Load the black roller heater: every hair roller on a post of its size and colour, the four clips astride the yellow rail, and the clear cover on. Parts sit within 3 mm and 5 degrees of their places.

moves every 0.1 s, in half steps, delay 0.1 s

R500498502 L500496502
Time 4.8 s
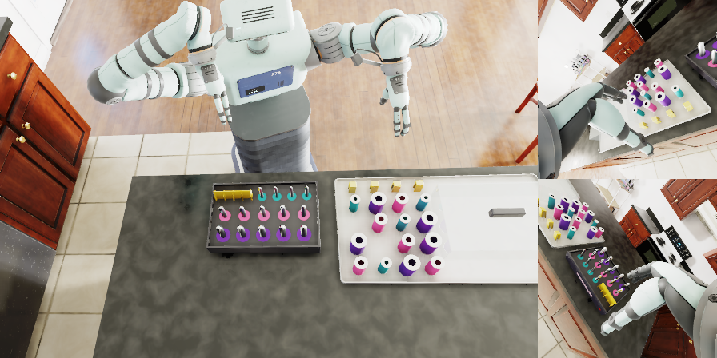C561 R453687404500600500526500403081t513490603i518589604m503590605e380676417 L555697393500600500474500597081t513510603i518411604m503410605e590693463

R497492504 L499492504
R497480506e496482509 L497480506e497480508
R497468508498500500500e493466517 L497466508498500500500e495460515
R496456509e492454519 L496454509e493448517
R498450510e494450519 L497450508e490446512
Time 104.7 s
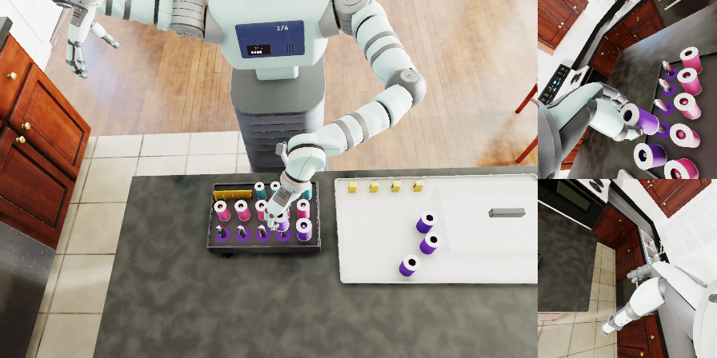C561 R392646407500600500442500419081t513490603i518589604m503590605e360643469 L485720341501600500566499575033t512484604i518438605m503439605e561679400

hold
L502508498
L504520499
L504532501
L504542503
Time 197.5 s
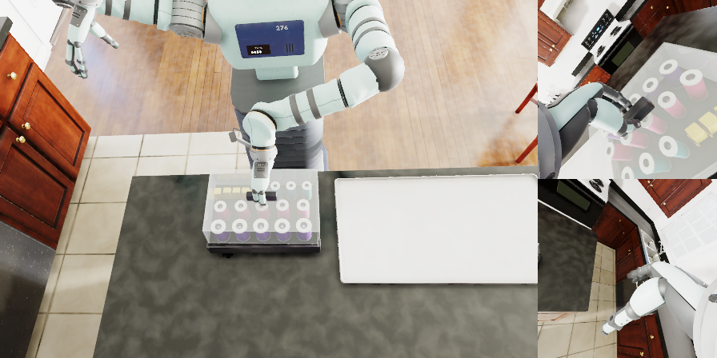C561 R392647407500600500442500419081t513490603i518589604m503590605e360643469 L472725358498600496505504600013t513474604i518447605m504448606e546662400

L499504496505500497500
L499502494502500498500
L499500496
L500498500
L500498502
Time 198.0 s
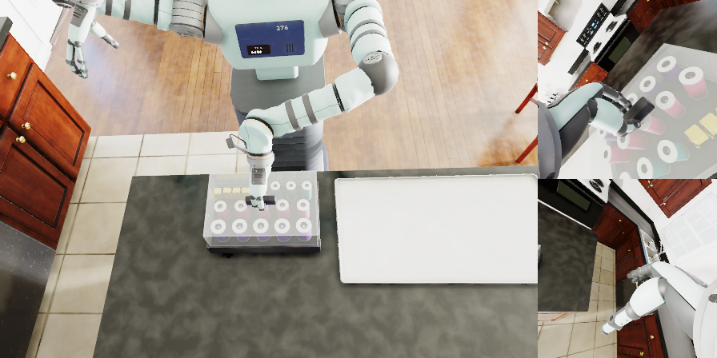C561 R392647407500600500442500419081t513490603i518589604m503590605e360643469 L471727356500600499505501600013t513474604i518447605m504448606e543664399

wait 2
L504498503t500490497i500505498m500506497
Lt500496499i500502499m500502499
Lt500501500i500499500m500499500
Lt500501500i500499500m500499500
Lt500502500i500498500m500498500
Lt500502500i500498500m500498500
Lt500505500i500495500m500495500
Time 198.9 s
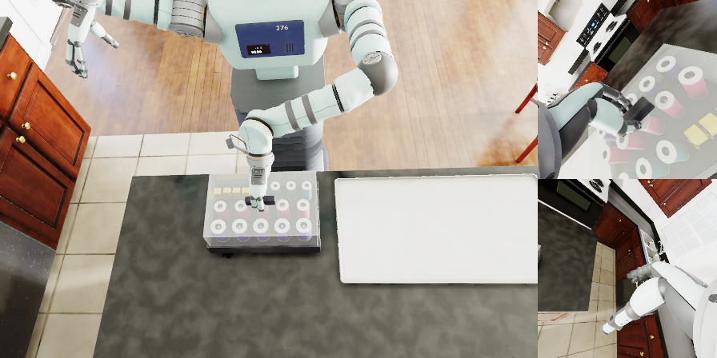C561 R392647408500600500442500419081t513490603i518589604m503590605e360643469 L471728356500600499505501600018t513476605i518445605m503446606e543664399

L502496502t500506500i500494500m500493500
Lm500495500
hold
hold
Li499500500
L502494502
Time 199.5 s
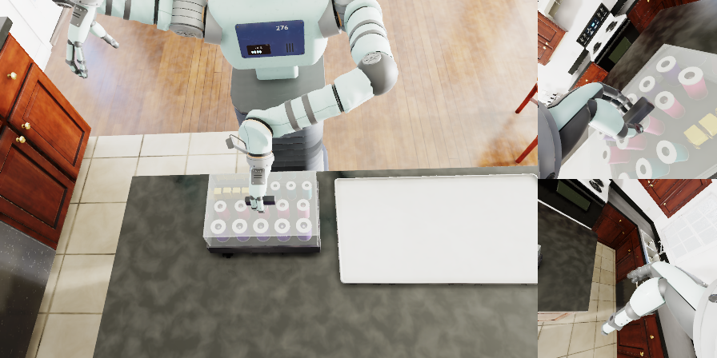C561 R392647407500600500442500419081t513490603i518589604m503590605e360643469 L471728356500600499505501600030t513482605i518439605m503439606e543664399

L502472502
L503446505t500502500i500498500m500498500
L512434514t500507500i500493500m500493500
L522432528t500510500i500491500m500491500
L535438546t500508500i500493500
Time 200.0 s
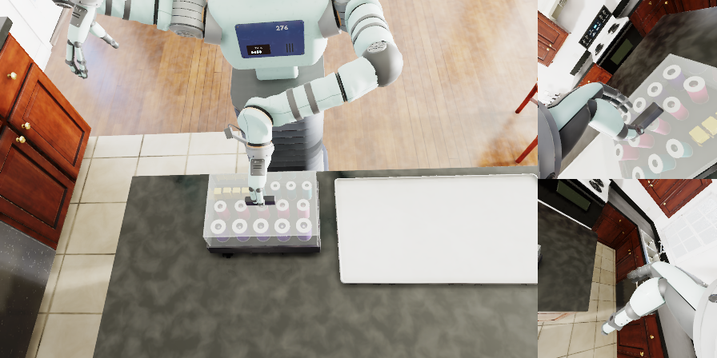C561 R392647407500600500442500419081t513490603i518589604m503590605e360643469 L473717358500600499505501600038t513486605i518435605m503435606e545659401

L546450562
L553458572
L555466574
L550472567
L540476555
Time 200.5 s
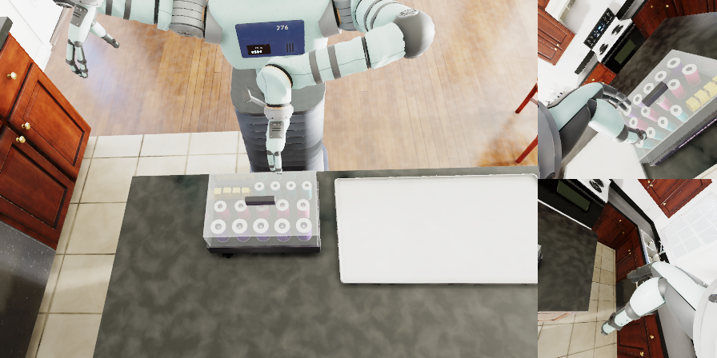C561 R392646408500600500442500419081t513490603i518589604m503590605e360643469 L486705375500600498505502600049t513492605i518430605m503430606e558646408

L523486532
L510494512
hold
hold
hold
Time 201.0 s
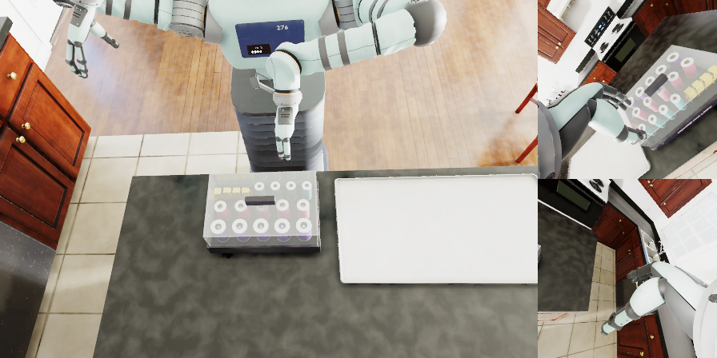C561 R392647407500600500442500419081t513490603i518589604m503590605e360643469 L490703381500600499505501600050t513492605i518430605m503430606e564642412

hold
hold
hold
L502498502
hold
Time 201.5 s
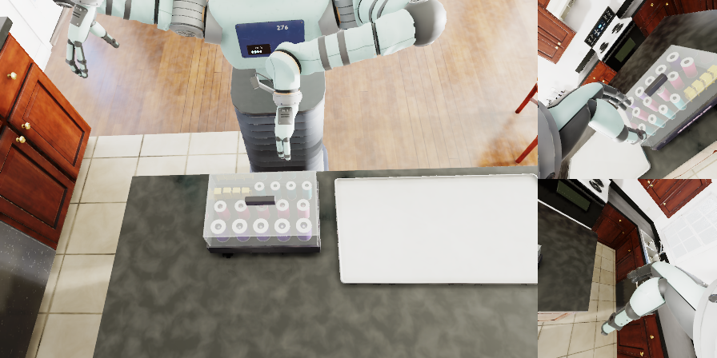C561 R392646408500600500442500419081t513490603i518589604m503590605e360643469 L490703381500600499505501600050t513492605i518430605m503430606e564642412

hold
hold
hold
hold
hold
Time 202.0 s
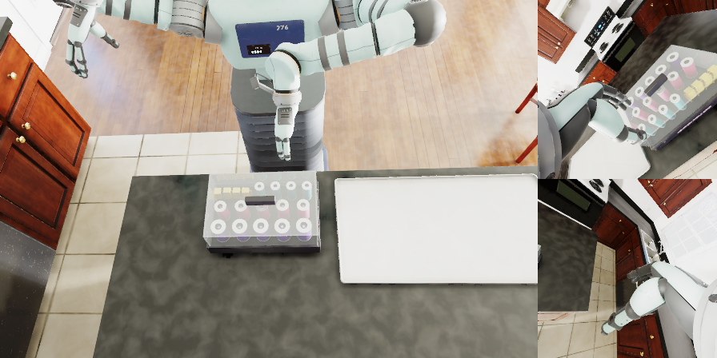C561 R392647408500600500442500419081t513490603i518589604m503590605e360643469 L490703381500600499505501600050t513492605i518430605m503430606e564642411

done
